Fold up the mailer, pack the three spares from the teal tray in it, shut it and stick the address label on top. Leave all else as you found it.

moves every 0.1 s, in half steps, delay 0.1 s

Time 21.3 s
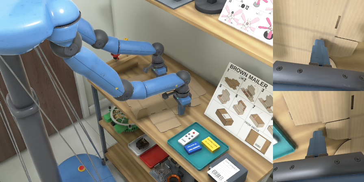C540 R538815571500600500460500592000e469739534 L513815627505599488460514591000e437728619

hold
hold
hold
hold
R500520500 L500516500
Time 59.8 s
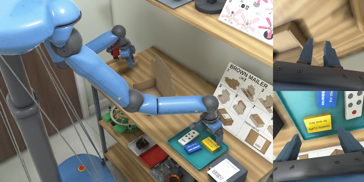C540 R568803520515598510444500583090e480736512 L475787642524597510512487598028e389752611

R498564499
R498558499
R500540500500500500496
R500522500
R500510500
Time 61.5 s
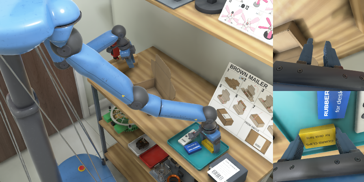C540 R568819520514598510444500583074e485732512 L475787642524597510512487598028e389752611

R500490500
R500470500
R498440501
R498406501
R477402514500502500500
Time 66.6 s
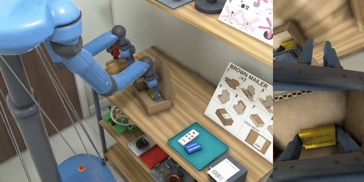C540 R504819613516599507462500593082e450743545 L475787642524597510512487598028e389752611

R500448500
R501424498
R500412494
R500416471502508501500
R502432440502516501500
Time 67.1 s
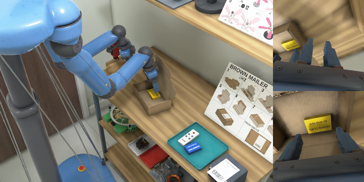C540 R504801612516598507463499593082e449744543 L475787642524597510512487598028e389752611

R514462413503524503500
R526488391503530503500
R531500382504534501500
R531502382504534501500
R533502382505532504500
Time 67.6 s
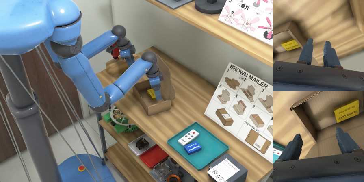C540 R509794585516598507489495599082e443750528 L475787642524597510512487598028e389752611

R532500384505534504500
R532500384504534501500
R536502385502534501503
R544502394499544502500
R553500405495554503500
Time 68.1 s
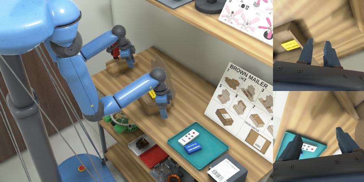C540 R518794553516599506522490597082e438752517 L475787642524597510512487598028e389752611

R561500413493558502500
R564500418493558502500
R565500416491560502500
R562498418491560502500
R562500420493560502500
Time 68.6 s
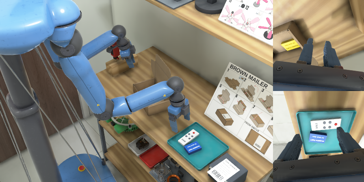C540 R535794529513599492571496571085e449750517 L475787642524597510512487598028e389752611

R556508424493556502500
R537534450494538500500
R519556478496516499500
R506540493
hold
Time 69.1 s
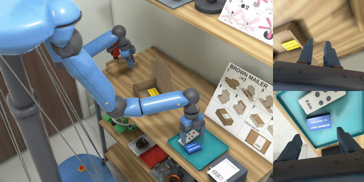C540 R546803515507599484591500542085e462746515 L475787642524597510512487598028e389752611

R498500501
R498500501500500500500
R500500500
R502504501
R502532501
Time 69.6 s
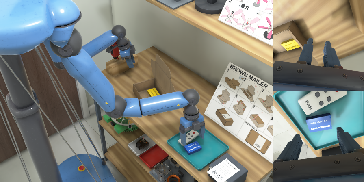C540 R545803515507598484591500542085e462746515 L475787642524597510512487598028e389752611

R501560502
R499562502500498500500
R500548500500498500496
R500530500
R500516500
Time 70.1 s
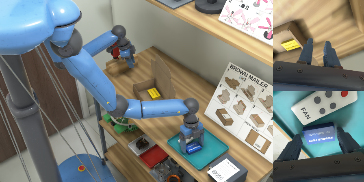C540 R546817515507598484590501543085e463745515 L475787642524597510512487598028e389752611

R500508500
hold
R500500500500500500496
hold
R500498500500500500496
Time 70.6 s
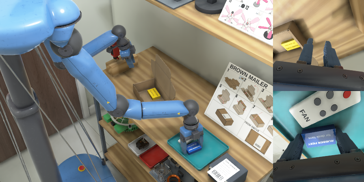C540 R546819515507598484590500543077e464745515 L475787642524597510512487598028e389752611

hold
R500500500500500500496
hold
R500500500500500500496
hold
R500500500500500500496
R498496499
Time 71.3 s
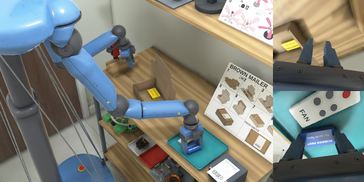C540 R546818515507598484590500543069e464745516 L475787642524597510512487598028e389752611

R498480499500500500506
R500458500
R499426502
R495402505500498500500
R481412524502484499500
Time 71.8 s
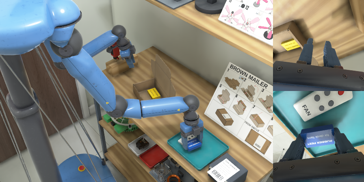C540 R546809516507598484590500543069e462746515 L475787642524597510512487598028e389752611

R465436544504468499500
R451466563504454499500
R442488575504444499500
R438498580506442500500
R438500580507442498500
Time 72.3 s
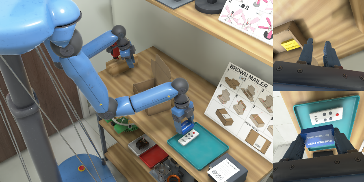C540 R536794529513599491571497570069e451750517 L475787642524597510512487598028e389752611

R438502580507442498500
R438500582507442498500
R439500587504448499500
R439500591502456499500
R442500598500462500500
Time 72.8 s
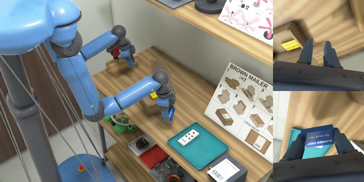C540 R519794552517599504525492597069e438752516 L475787642524597510512487598028e389752611

R443500602496466499500
R444500603494468498500
R446500603496468499500
R446500603496468499500
R444500603496468499500
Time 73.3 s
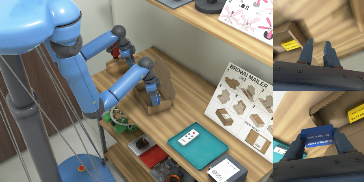C540 R503794580516598506491495599069e437752522 L475787642524597510512487598028e389752611

R446500603496468499500
R452504599496470499500
R475524574498480499500
R502540546500490500500
R509530521500496500500
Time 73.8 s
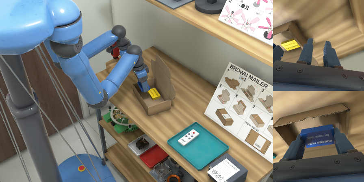C540 R490797606516598506464500593069e440749534 L475787642524597510512487598028e389752611

hold
R502500499
hold
R500504500
R500536500
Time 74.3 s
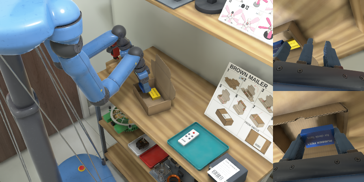C540 R492801608516598507462500593069e441748536 L475787642524597510512487598028e389752611

R500566500
R501566498
R500550500
R500538500
R500528500500500500510
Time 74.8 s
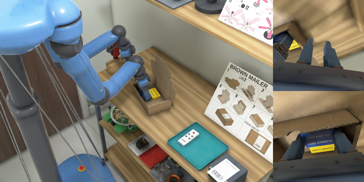C540 R492815608516599506462500593069e442748537 L475787642524597510512487598028e389752611

R500516500500500500507
hold
hold
hold
hold
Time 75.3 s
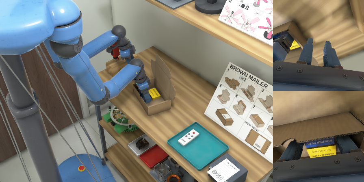C540 R492819609516599506462500593076e442748537 L475787642524597510512487598028e389752611

hold
hold
R500476500
R500448500
R500426500
R500412494
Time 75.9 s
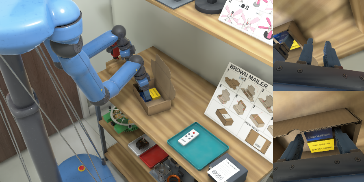C540 R492811609516599506462500593076e441748536 L475787642524597510512487598028e389752611

R507416469500498500500
R515434440500496500500
R532464413498494499500
R548490393498492499500
R557500385498492499500
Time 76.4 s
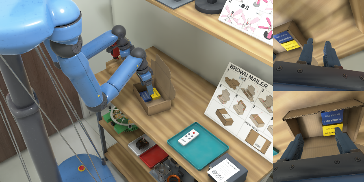C540 R497794594516598507459500591076e440750529 L475787642524597509512487598028e389752611

R559502386498494499500
R556502387496494499500
R556500387496492499496
R560500390498492499500
R567500394498492499500
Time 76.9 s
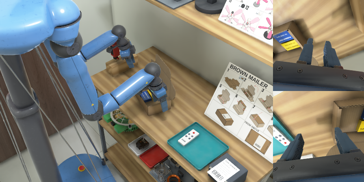C540 R513794562516598507452501588076e437752518 L475787642524597510512487598028e389752611

R579502402498486499500
R591502413500480500500
R595502419500478500496
R591508426500480500500
R564534449500486500496
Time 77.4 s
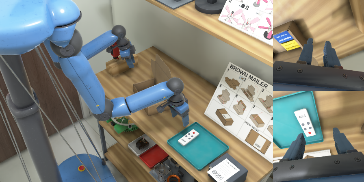C540 R536794537514599510439500579068e448750516 L475787642524597510512487598028e389752611

R532558474500492500500
R511542491501498498496
R502514499
R498500499498500499496
hold
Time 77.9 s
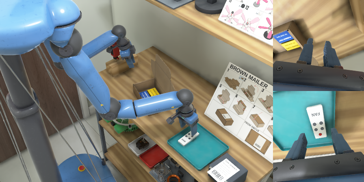C540 R542803532513598511435500576056e456748515 L475787642524597510512487598028e389752611

R500500500500500500500
R502506501
R502534501
R501560502
R501560502500498500500
